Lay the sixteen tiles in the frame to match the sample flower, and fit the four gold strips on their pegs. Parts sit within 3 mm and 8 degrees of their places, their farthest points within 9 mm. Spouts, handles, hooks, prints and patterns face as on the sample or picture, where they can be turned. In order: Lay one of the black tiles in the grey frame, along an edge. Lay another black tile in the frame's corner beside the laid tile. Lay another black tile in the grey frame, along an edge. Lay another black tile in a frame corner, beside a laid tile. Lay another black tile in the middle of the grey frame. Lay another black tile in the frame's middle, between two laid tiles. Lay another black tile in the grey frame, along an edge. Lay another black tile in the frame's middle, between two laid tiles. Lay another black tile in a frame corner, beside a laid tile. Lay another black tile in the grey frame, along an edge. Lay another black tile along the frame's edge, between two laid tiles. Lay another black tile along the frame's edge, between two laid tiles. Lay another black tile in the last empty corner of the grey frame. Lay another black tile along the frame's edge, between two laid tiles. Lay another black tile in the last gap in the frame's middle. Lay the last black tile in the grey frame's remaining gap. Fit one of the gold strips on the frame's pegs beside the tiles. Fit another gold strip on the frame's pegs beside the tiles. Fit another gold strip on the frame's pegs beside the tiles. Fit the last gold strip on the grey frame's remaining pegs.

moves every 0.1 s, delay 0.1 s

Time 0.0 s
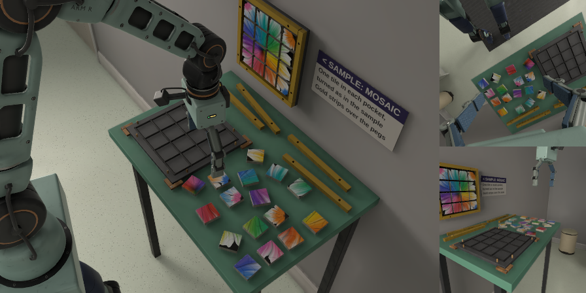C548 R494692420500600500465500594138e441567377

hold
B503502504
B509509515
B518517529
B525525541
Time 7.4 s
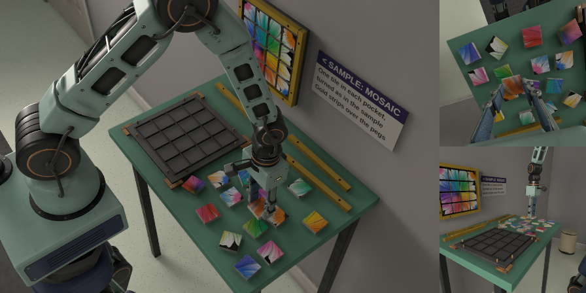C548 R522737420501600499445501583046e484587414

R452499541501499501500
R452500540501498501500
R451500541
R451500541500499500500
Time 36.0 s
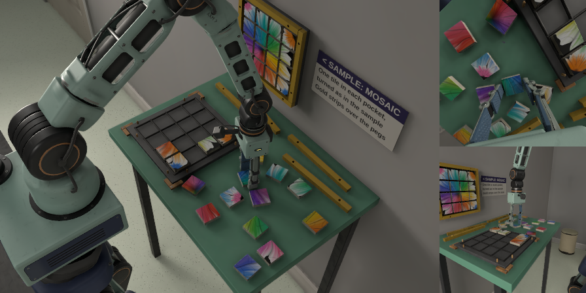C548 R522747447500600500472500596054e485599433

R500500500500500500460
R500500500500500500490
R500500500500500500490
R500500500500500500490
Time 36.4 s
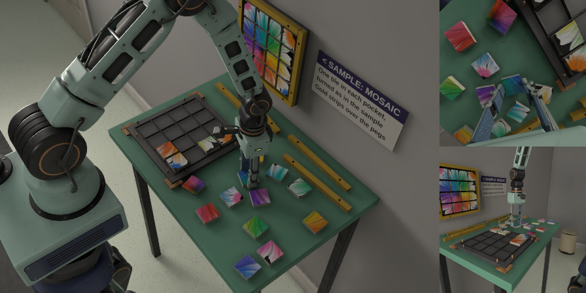C548 R521747447500600500472500596046e485599433

hold
R500495500
R499489501
R495484505500499500500
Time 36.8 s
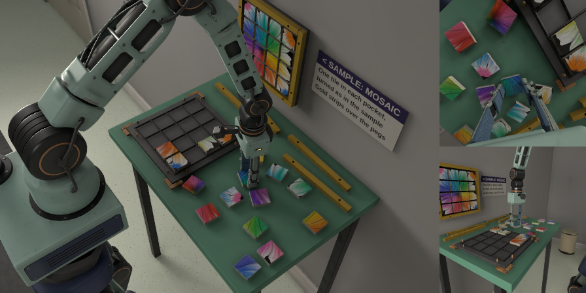C548 R521745447500600500472500596046e484597433

R490482511499498500500
R482484521499496500500
R473487531500493500500
R465492539500491500500
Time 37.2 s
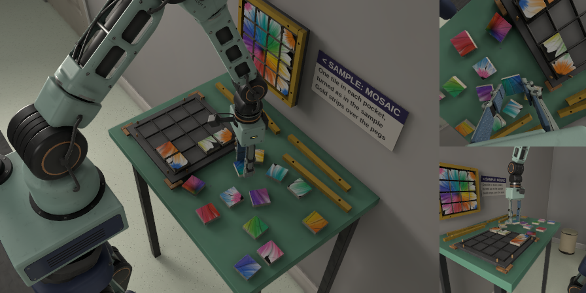C548 R516739454501600500468500595046e475592437

R459495545500491500500
R457498548500491500500
R457499548500490501500
R457500548501490501500
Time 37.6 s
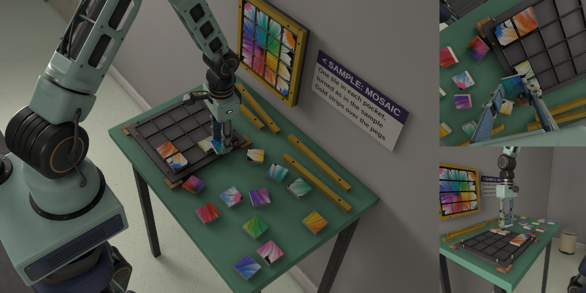C548 R498737473501600500455501589046e462591447

R459501547501490500500
R465502539500491500500
R472503531500493500500
R482505520501496501500
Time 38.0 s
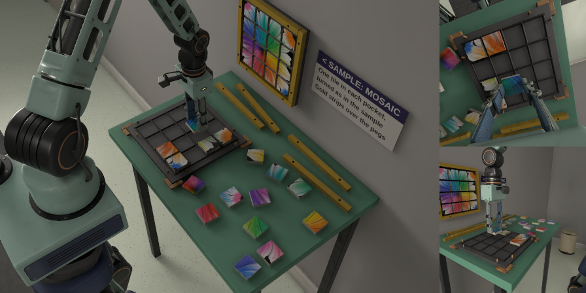C548 R482738492501600499443501582046e452594455

R491506511
R497504504
hold
R500500500
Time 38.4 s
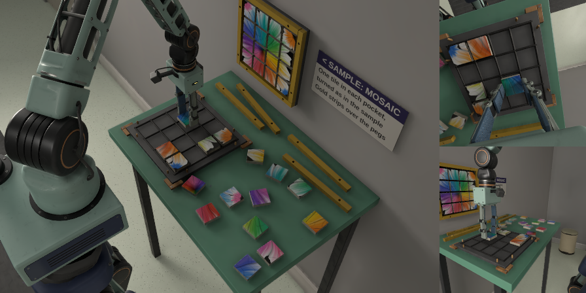C548 R478740497500600500441500581046e451596457

hold
hold
hold
R500503499
R500507499500499500500
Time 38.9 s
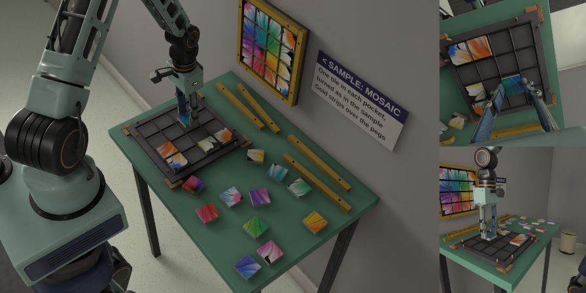C548 R478740497500600501441500581046e452596457

R500509500
R500508500
R500505500
R500503500
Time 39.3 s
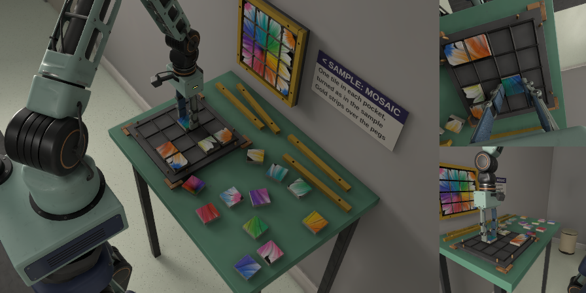C548 R478744496500600500440500580046e453599459

hold
hold
hold
hold
R500500500500500500510
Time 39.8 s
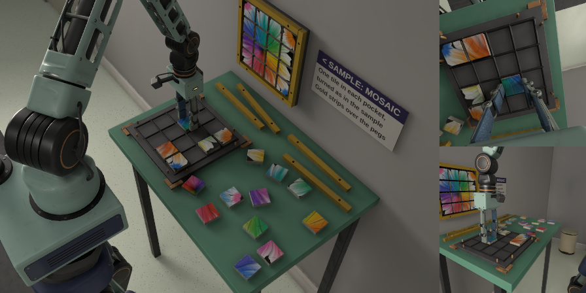C548 R478744496500600500440500580046e453599459

R500500500500500500508
hold
hold
R500499500
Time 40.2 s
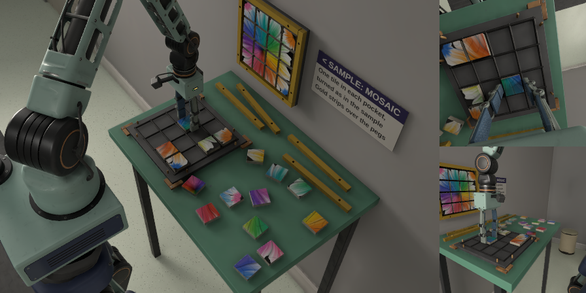C548 R478744496500600500440500580054e453599459

R500496500
R500492499
R503489494
R507488488
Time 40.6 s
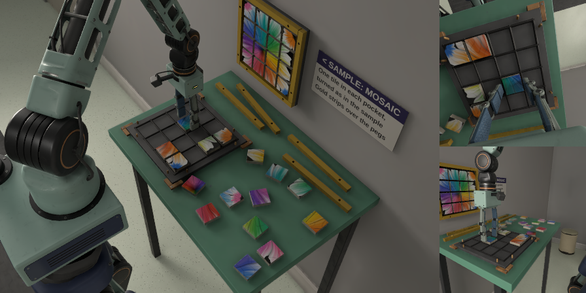C548 R479741496500600501440500580054e452597457

R512490477
R518491467500499500500
R523494457
R526497450500499500500
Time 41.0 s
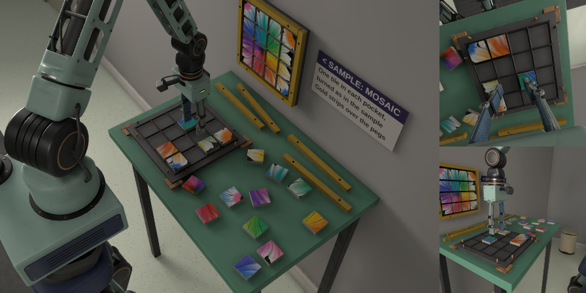C548 R486737482500600501439499580054e458591449

R528499447500498500500
R528500447499498500500
R528500448
R528500447499499500500
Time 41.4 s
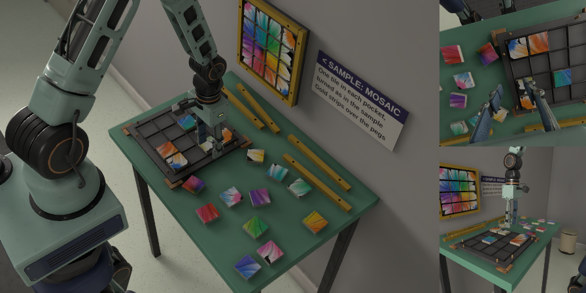C548 R499737456500600500438500578054e469587436

R529500447500498499500
R528500447
R528500448499499500500
R527500448499498500500
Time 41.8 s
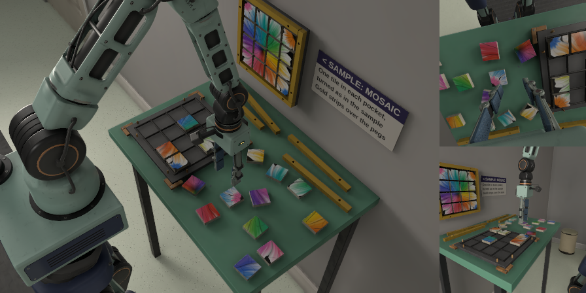C548 R510737435500600501436500577054e480586420

R527501448
R527502449499499500500
R523504456499499500500
R518506466
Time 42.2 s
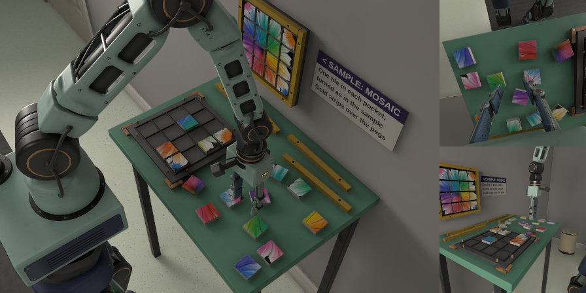C548 R521738413500600500434500575054e487587405

R511509479
R506511489
R503507496
R501503499
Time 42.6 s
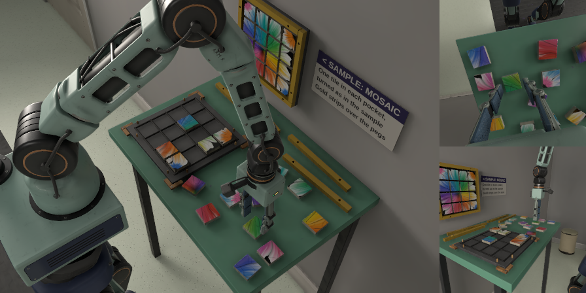C548 R524742407500600500434500575054e491591401

hold
hold
hold
R500506500500499500500
R501513500
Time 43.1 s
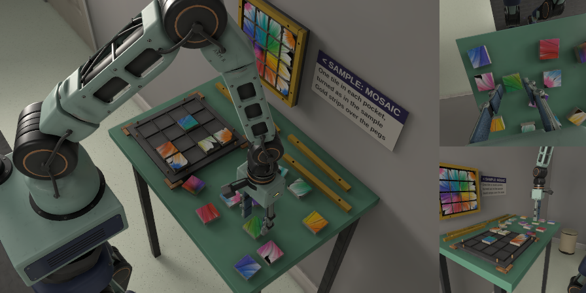C548 R524742407500600500434501575054e492592402

R501513500
R500510500
hold
hold
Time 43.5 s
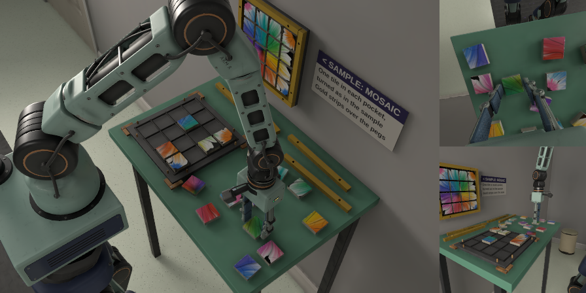C548 R524747407500600500433500575054e495595402

hold
R500500500500500500460
R500500500500500500460
R500500500500500500460
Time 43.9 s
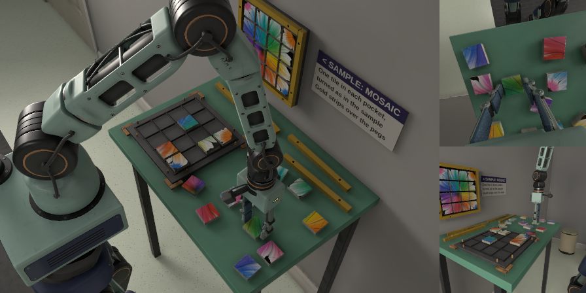C548 R524747407500600500433500575046e495595402

R500500500500500500490
R500500500500500500490
R500500500500500500490
hold
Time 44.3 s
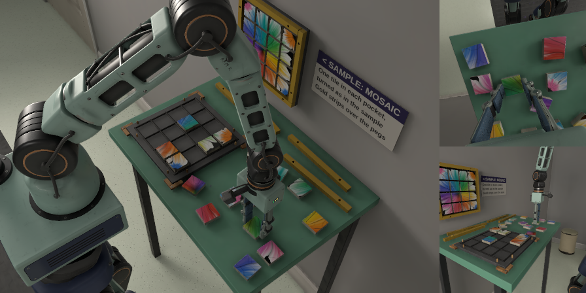C548 R524747407500600500433500575046e495595402

R500495500
R499489501500499500500
R497484506500497500500
R494482513500493500500
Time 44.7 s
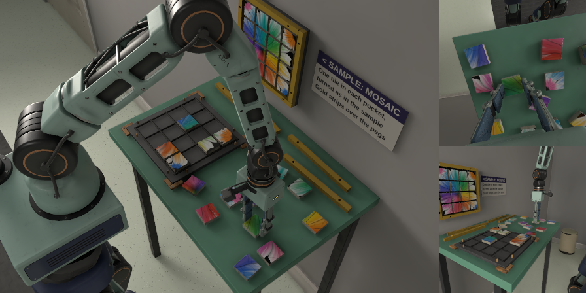C548 R523742409501600500431501572046e492592402

R488484523500487500500
R483487533500482500500
R479491544500477500500
R475495551500472500500
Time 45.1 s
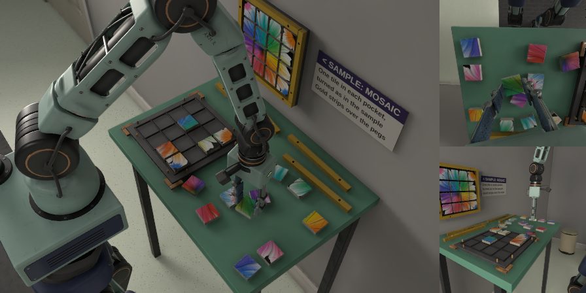C548 R516737425501600500412501548046e485587409

R474498553500471500500
R473500552500472500500
R473500553501471501500e486502530
R474500552501471501500e486504528
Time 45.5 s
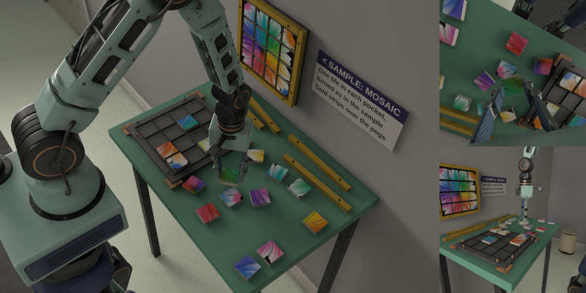C548 R506737445501600500401501511046e479587423

R474500553501472500500e488505525
R473500553500472500500e489506524
R473500553500471500500
R475501551501472500500
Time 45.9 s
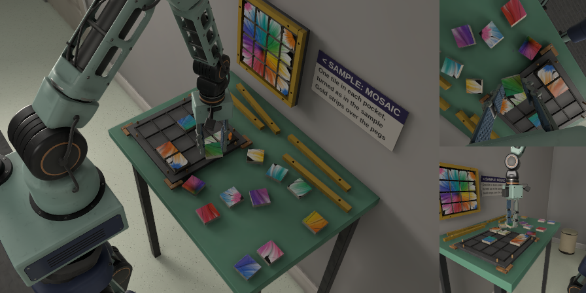C548 R494737469500600499405500468046e474589434

R479501544501476500500
R483503534501482500500
R489505522501488500500
R494506512501493500500
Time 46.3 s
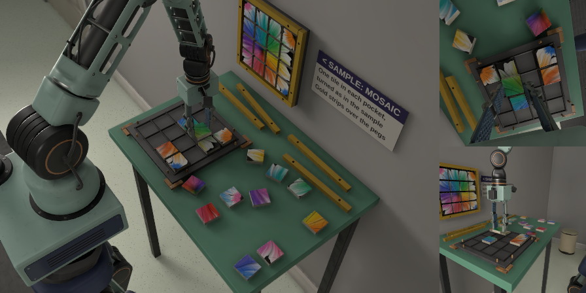C548 R487739484501600500418501442046e472594442

R497504505
hold
hold
hold
hold
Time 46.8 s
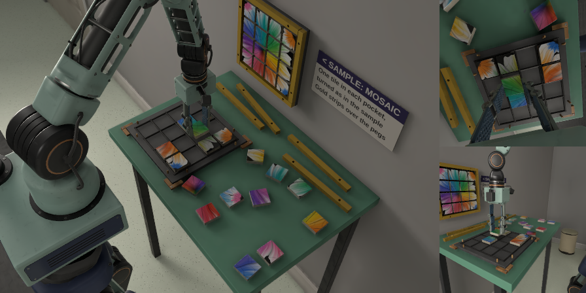C548 R486740486501600501420501441046e472594443

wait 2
R501503500499500500500
R501507500498500500500
R501509500
R500508500
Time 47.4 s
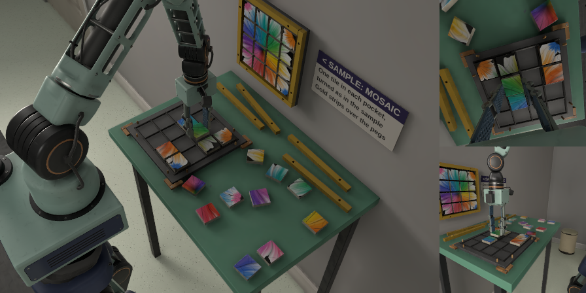C548 R487743486501600499420500441046e472597444

R500506500
R500504500
hold
hold
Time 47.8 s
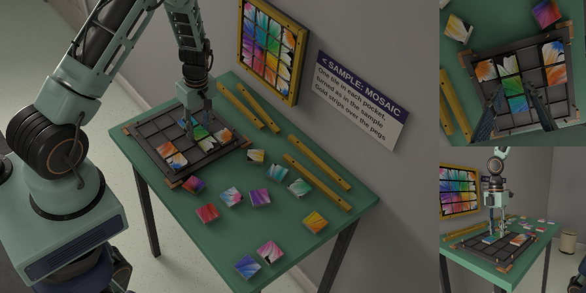C548 R487744486501600499420500441046e473598445

R500500500500500500510
R500500500500500500508
hold
hold
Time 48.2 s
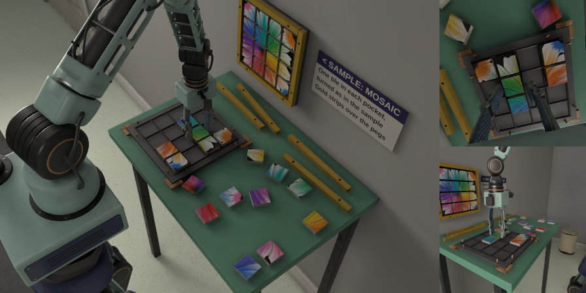C548 R487744486501600499420500441054e473598445

hold
R500496500
R501492499
R505489496500504500500
R512488492500508500500
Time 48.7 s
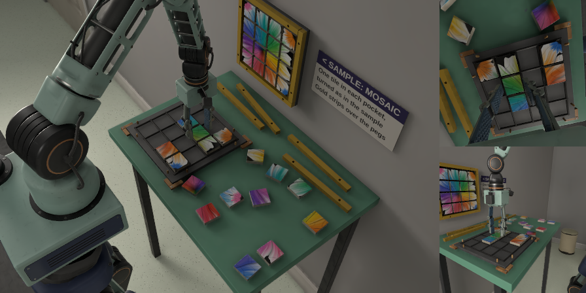C548 R487741485501600499418500442054e472596444

R524489486500514500500
R535492479500521500500
R545495473500527500500
R550497469500532500500
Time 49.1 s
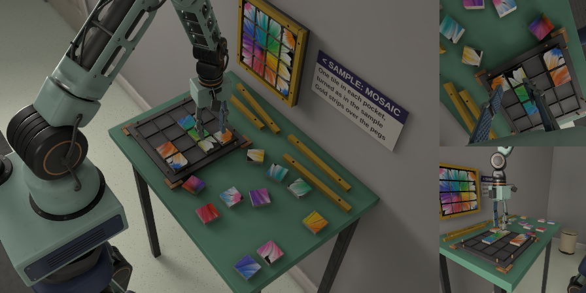C548 R501738476501600499405500469054e477594436

R554499467501534500500
R555500467501533500500
R554501467500533500500
R551502469500532499500
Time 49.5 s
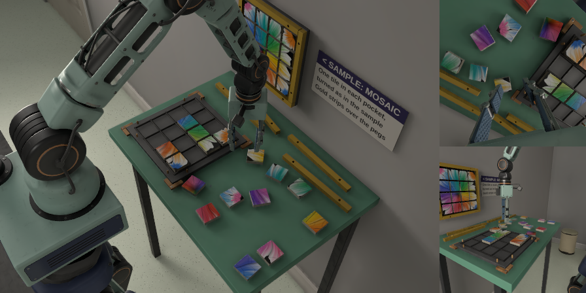C548 R528738460500600500403500526054e486596428

R545504472500528499500
R535506478500522500500
R522509487500514500500
R513510493500507499500
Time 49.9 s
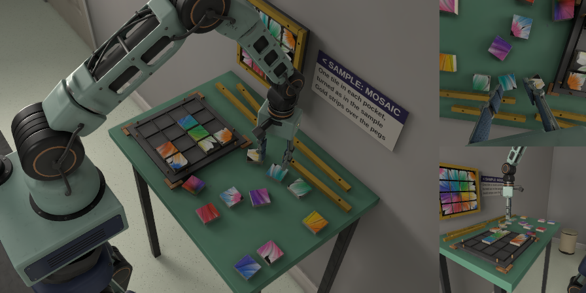C548 R541741451500600500415500552054e492602424

R505507497499503499500
hold
hold
R500501500
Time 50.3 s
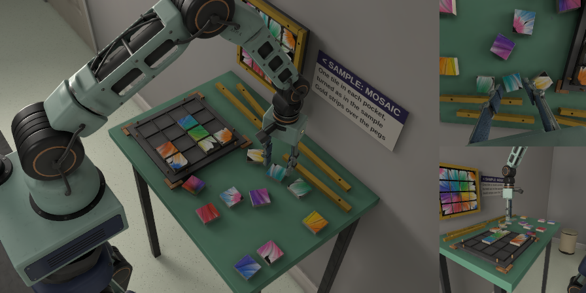C548 R541742451500600499416501554054e493603425

hold
R500500500
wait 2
R500507500
R500513500
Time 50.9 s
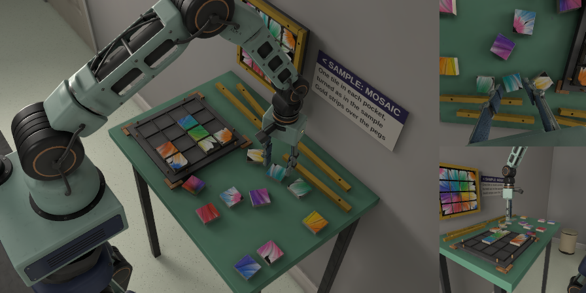C548 R542742451500600499415501553054e494604425

R500514500
R500509500
R500504499501500500500
hold
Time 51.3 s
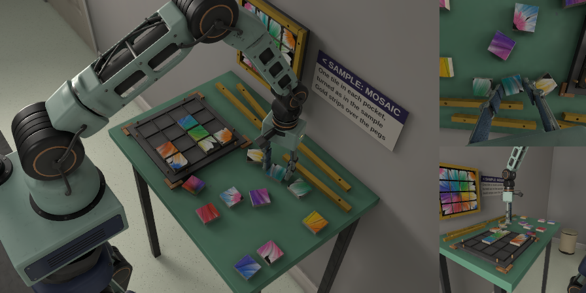C548 R542747451500600500415500553054e495607426

hold
R499500501
hold
hold
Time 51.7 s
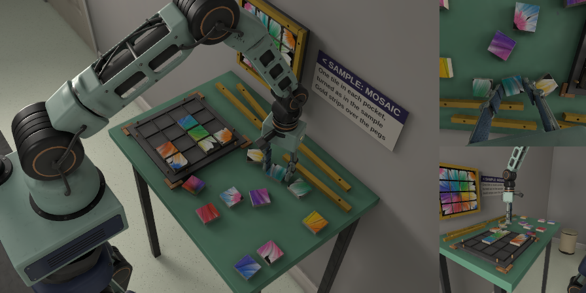C548 R541747451500600500415500553054e495607425

R500500500500500500460
R500500500500500500460
R500500500500500500460
R500500500500500500490
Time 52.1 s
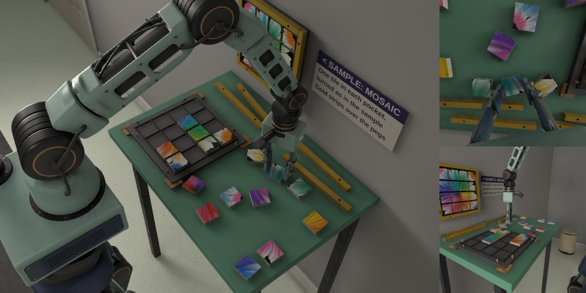C548 R541747451500600500415500553046e495607425

R500500500500500500490
R500500500500500500490
R500497500
R500492500
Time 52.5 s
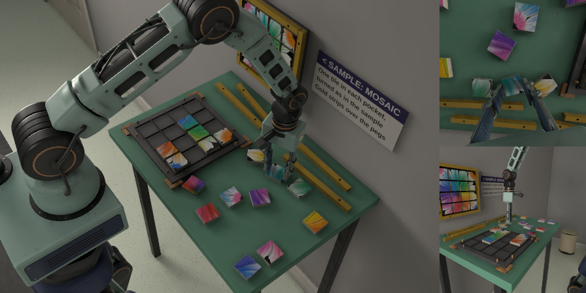C548 R541747451500600500415500553046e495607425

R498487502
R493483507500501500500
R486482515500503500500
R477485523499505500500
